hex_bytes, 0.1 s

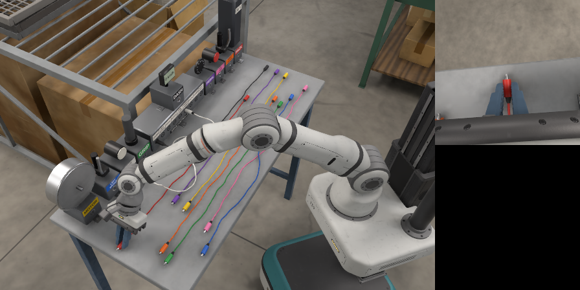R -282 1101 599, -23 91 -35, -85 -1 52, 12. Base. Camera 1956, 0 75 67, 100 0 0

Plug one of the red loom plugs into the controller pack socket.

8348047847F07FF827FED800800800
